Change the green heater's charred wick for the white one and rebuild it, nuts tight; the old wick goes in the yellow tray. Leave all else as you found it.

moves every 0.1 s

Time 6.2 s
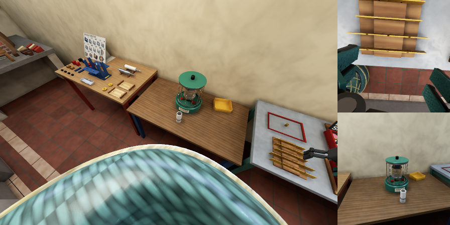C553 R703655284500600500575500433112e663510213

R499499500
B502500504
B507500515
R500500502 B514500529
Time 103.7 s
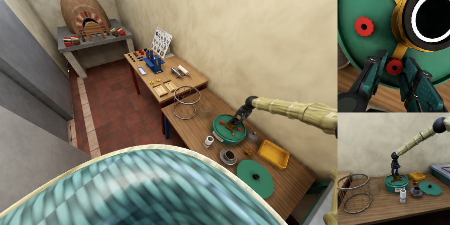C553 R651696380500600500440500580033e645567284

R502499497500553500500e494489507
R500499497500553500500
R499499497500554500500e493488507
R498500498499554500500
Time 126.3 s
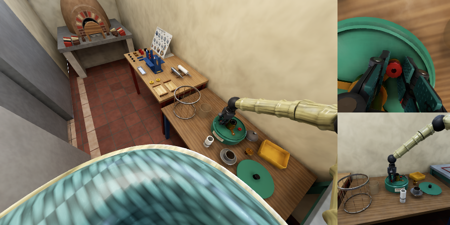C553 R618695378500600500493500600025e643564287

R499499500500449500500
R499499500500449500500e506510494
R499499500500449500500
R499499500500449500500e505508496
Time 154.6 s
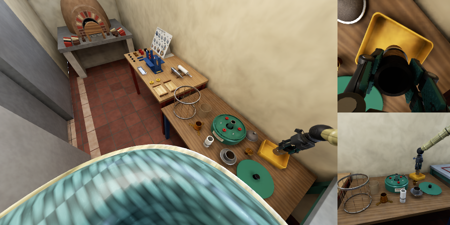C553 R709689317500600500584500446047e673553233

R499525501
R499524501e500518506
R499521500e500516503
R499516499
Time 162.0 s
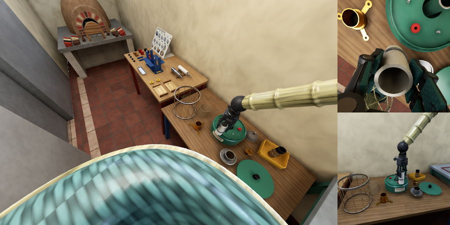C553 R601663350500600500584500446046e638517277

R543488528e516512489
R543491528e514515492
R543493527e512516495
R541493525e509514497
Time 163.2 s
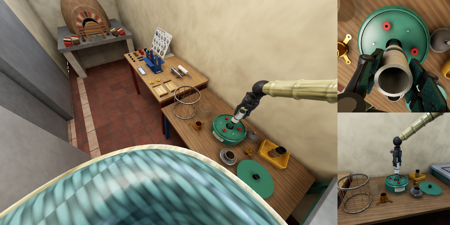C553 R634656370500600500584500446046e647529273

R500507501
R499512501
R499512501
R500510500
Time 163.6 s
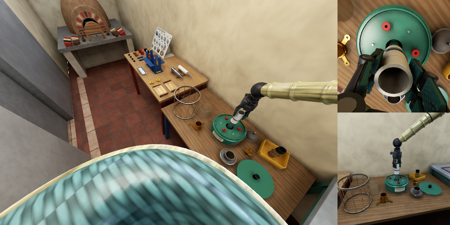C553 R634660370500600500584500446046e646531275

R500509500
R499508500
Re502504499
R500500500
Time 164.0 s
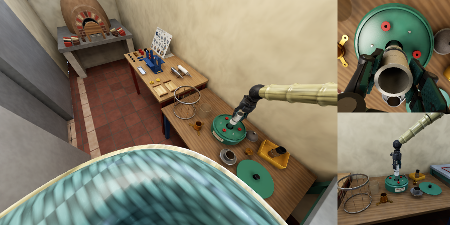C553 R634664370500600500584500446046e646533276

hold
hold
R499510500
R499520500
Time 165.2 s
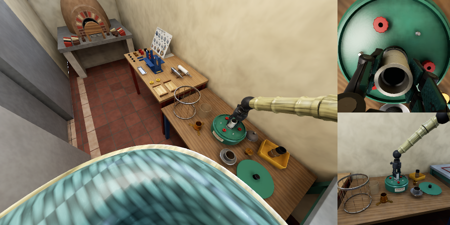C553 R634688370500600500584500446046e645550282

R499506500
hold
hold
R500500500500500500520
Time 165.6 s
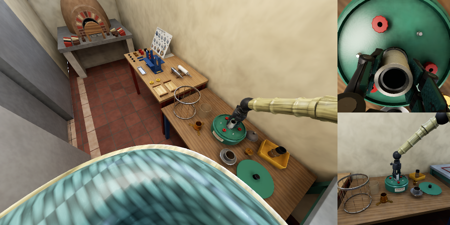C553 R634690370500600500584500446046e645551283

hold
hold
hold
R500495500
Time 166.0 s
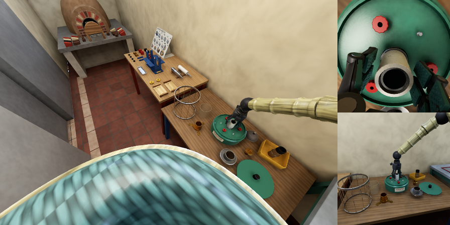C553 R634690370500600500584500446066e645551283

R500486500
R500476500e503485493
R500470500e503480491
R497466500e501477492
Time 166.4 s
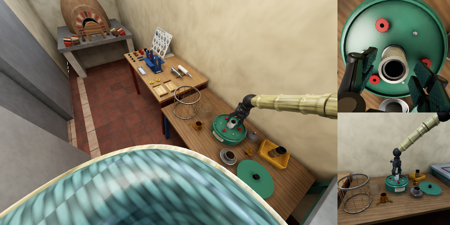C553 R634681370500600500584500446066e646545280

R492461502500501500500e498473493
R480469503500504500503e492476501
R466488506500507500503e485486512
R457507507499508500504e479497522
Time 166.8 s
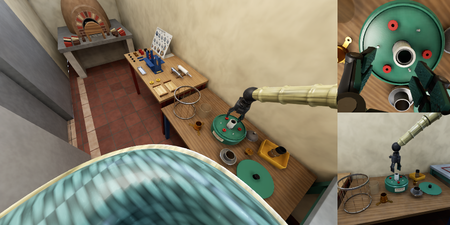C553 R626669372500600501581500441069e643535281

R455519508499508500500e477504526
R456523508500508500500e476508527
R457524507500509500500e475509526
R457523506500509500503e474511526
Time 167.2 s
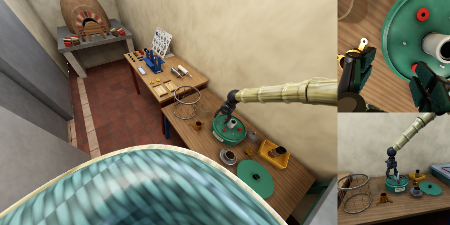C553 R606678375500600500573500431070e632538293

R456523507500508500500
R456524507500508501500
R456524507500508501500
R459522506501508500503e471512522
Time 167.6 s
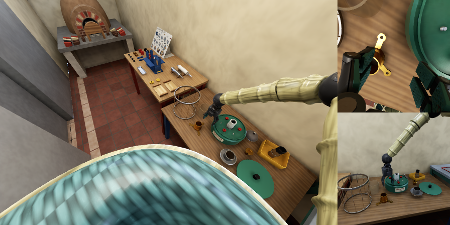C553 R587689378500600499563500423073e619543304

R461521505501507500500e473514520
R468517505500506500500e476511516
R478512504500504500500e482507511
R487507502500503500500e490505506
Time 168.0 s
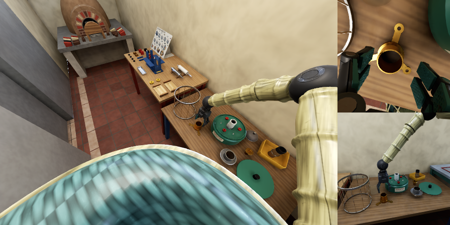C553 R574696380500600500556500417076e608548311

hold
R499500500
hold
hold
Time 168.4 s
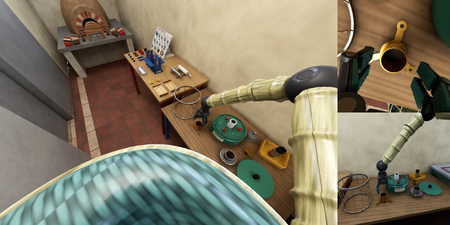C553 R572697381500600500555500416076e607548312

R500507500500500500496
R500515500501500500495
R500522500
R500525500500499500500e497520504
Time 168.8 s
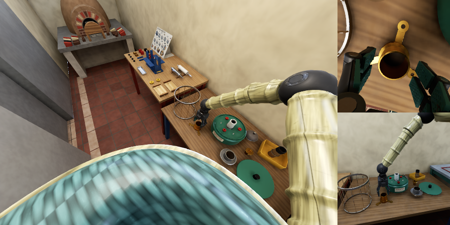C553 R572704381500600500555500416071e606552313

R499526499e499523503
R499522500e498520503
R499517500
R500512500
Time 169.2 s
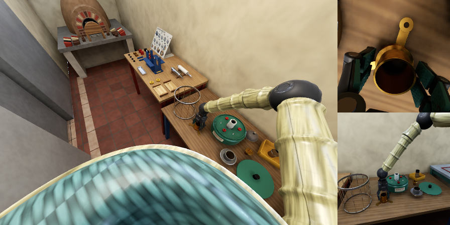C553 R572714381500600500556500417071e605562314

R500506500
hold
hold
R500500500500500500474
hold
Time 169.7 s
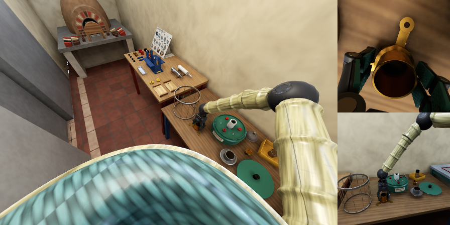C553 R572715381500600500556500417068e605563315

hold
hold
hold
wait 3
R500490500
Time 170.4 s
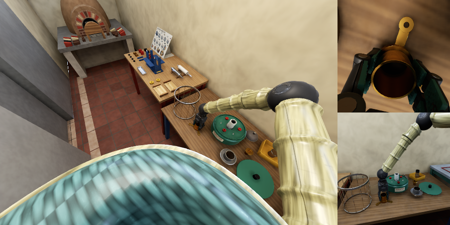C553 R572715381500600500556500417055e605563315

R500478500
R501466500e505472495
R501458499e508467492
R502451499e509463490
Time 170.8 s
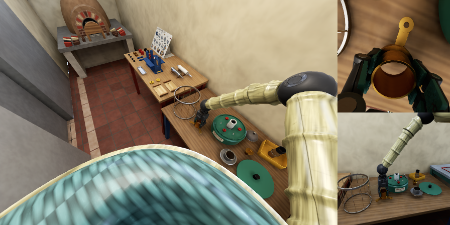C553 R572701381500600500555500417055e607551313

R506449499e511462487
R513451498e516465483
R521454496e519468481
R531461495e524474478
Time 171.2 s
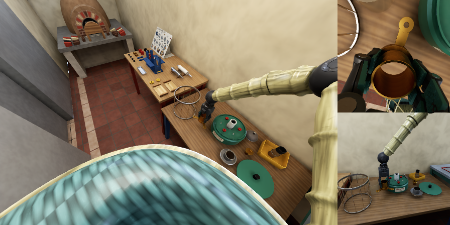C553 R578680380500600500556500417055e613535306

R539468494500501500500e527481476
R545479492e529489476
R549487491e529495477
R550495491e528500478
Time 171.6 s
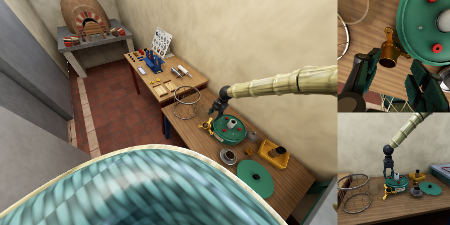C553 R596670376500600500555500416048e625529295

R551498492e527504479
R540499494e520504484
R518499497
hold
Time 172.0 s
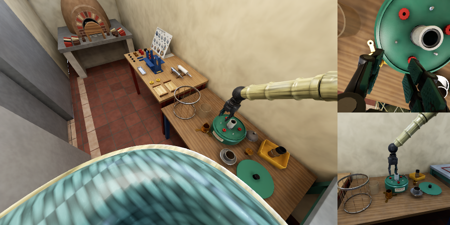C553 R612669374499600500555501416045e633530288

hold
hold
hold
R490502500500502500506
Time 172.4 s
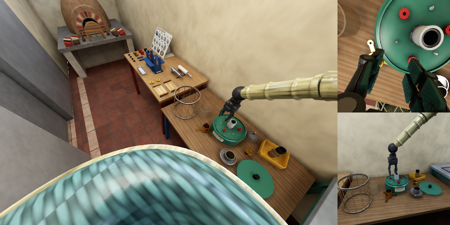C553 R612669374500600500555500416045e633530288

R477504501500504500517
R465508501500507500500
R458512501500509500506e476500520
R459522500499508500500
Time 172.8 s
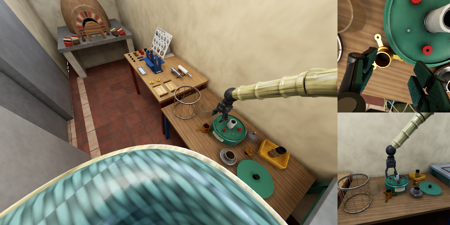C553 R599673374500600500546500411070e625529295

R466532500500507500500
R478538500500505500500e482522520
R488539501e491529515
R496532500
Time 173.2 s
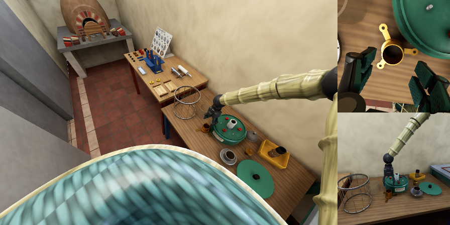C553 R588689374500600499540499408069e617539304

R499522499501500500503
R500510500
R500502500500500500500
hold
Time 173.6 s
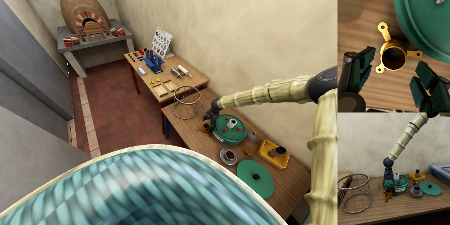C553 R588695374500600500540500408072e616543306

hold
R500500500
hold
hold
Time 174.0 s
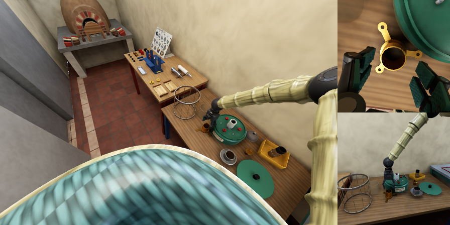C553 R588695374500600500540500408072e616543306

R500509500
R500519501
R499525501e499522505
R499526501
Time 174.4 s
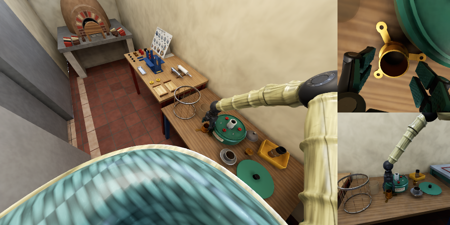C553 R588703374500600499540500408072e616549307

R500528499
R500526499
R500520500
R499514500
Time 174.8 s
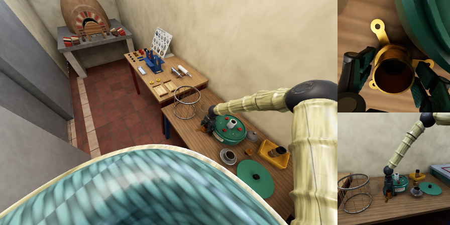C553 R588713374500600499540500408072e614558309

R500507500
hold
hold
R499500500500500500474
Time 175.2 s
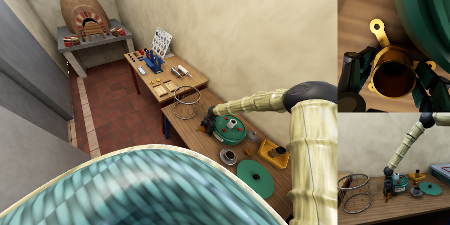C553 R588714374500600500540500408072e613559310

hold
hold
hold
hold
hold
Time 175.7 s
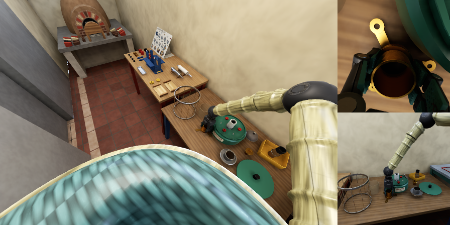C553 R588715374500600500540500408056e613559310

R498491500e503492497
R496481500e502484497
R496470501e502476496
R497461501e504469493
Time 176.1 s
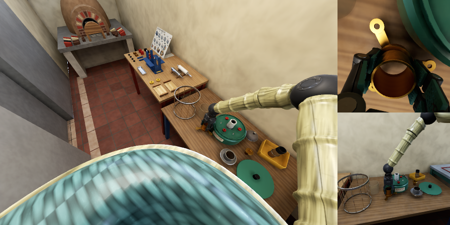C553 R586705374500600500540500408056e614553309

R499456500e504466492
R500455499e505466490
R500454500e506466488
R502453500e506466486
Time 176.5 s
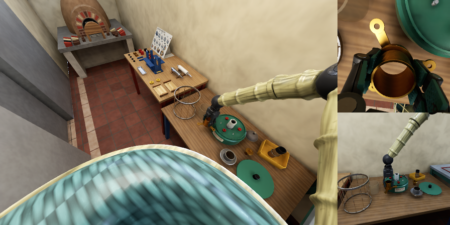C553 R586686374500600500540500408056e616538305

R507453499500502500500e509467483
R516455499500505500500e512470481
R529466498500510500500e517479480
R541480496499513500500
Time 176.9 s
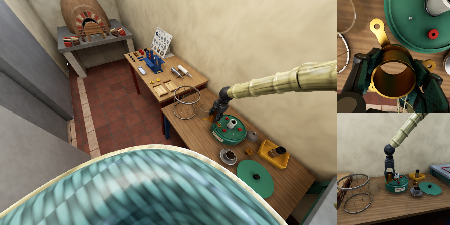C553 R596669374500600500530500404056e621525297

R548492495500515500500
R550498496500516500500
R549501496500516500500e521506485
R549502495500515500500
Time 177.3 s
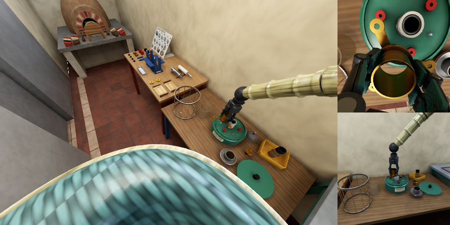C553 R617668371499600500506500400056e630525289

R545502495500514500500
R540501496500513499500
R529500498500510499500e509504493
R519499498500506499500e508504494
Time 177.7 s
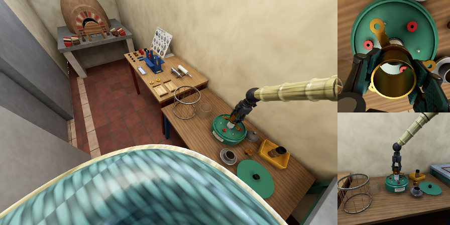C553 R633669370500600500489500401056e636527285

R510499499e504501497
R503499499500501500500e501500500
hold
hold
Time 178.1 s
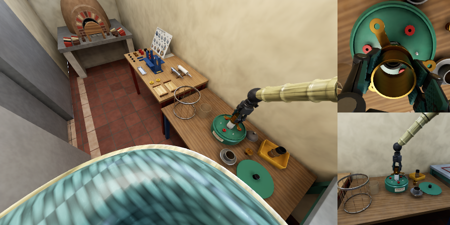C553 R634669369500600500487500401056e637528284

hold
hold
R499506500
R498512501
R498515501
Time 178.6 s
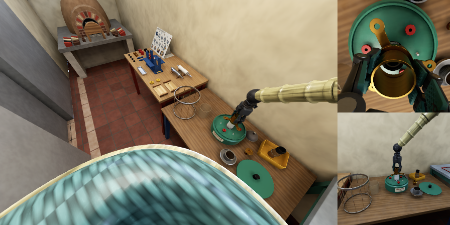C553 R634672370500600500487500401056e637530285

R499512501500499500500
R499510500
R499508500
R499507500
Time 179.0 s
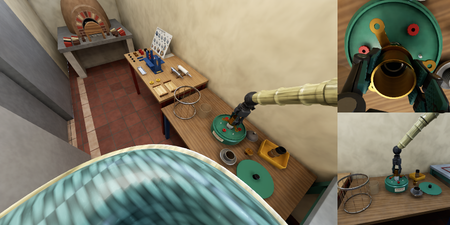C553 R634677370500600500488500401056e636534287

R500505500
R500503500
hold
hold
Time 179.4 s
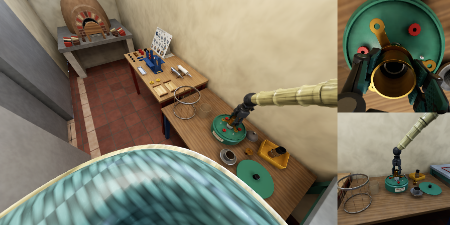C553 R634679370500600500488500401056e636535288

hold
R500507499e502507500
R500515499e503514502
R500519499
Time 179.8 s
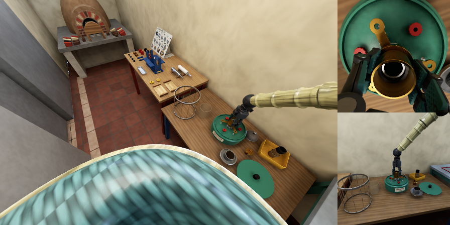C553 R634684370500600499488499401056e637538288

R501518501
R500516500
R499512499
R500508500
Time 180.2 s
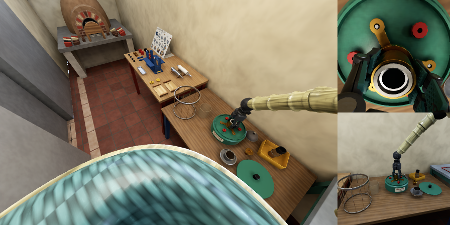C553 R634690370500600500488500401056e636543290

R499508500
R499505500
hold
hold
R500501500500500500515
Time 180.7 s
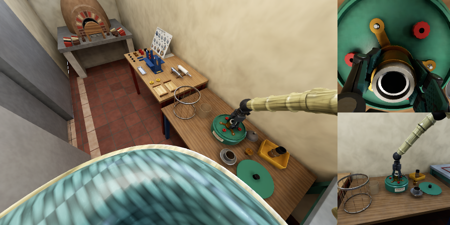C553 R634692370500600500488500401056e636545291

hold
hold
hold
R499494500
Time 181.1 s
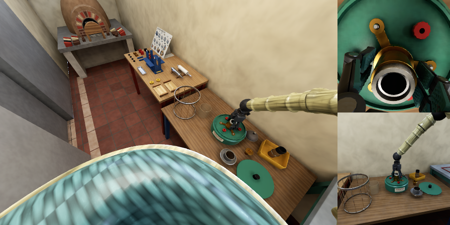C553 R634692370500600500488499401071e636545291

R499485500
R500475500e502482493
R500470500e503479490
R500465500500498500500e503476489
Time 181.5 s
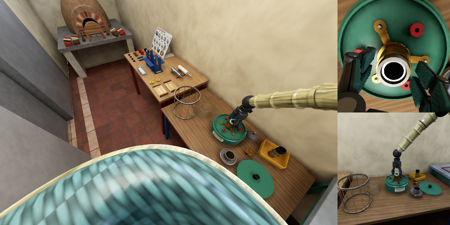C553 R634683370500600500488500401071e636538288

R499463499500495500500e503475488
R496469497500484500493e505479486
R492481495500468500500e510492486
R490492492499457500488e514502486
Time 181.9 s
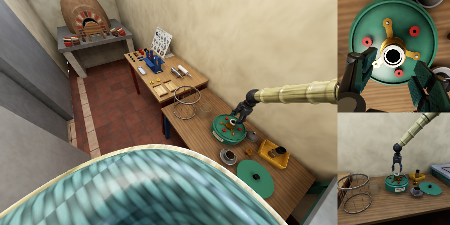C553 R632670368500600500515500401064e639530283

R490498493500453500500e514506487
R489500492500452500494e514509488
R488500492500453500500e513509489
R488500492500454501495e511509491
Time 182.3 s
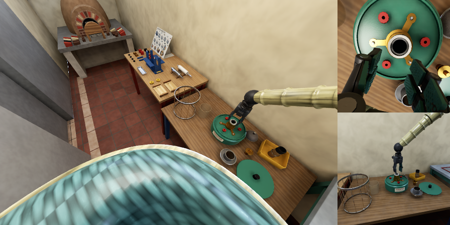C553 R627670365501600500576500436053e645533277

R489500493500453501500e510508491
R489500493500453500495e510509491
R489500492500453500500e510509491
R488502492500453500494e509510492
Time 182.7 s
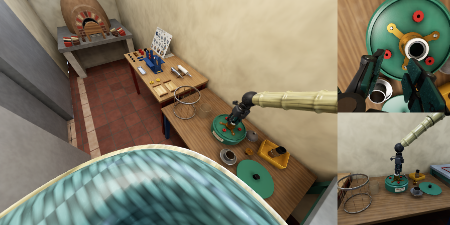C553 R622670362500600500600500502042e649536273

R489506493500453500500e508512494
R491517494500463500500e505517500
R495531496500479500500e502523506
R497534499500491500500e500524508
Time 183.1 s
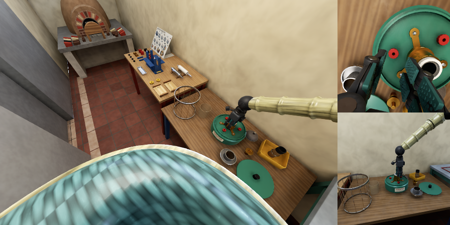C553 R619677359500600500585500553036e651543273

R499527500
R500516500
hold
R500500500
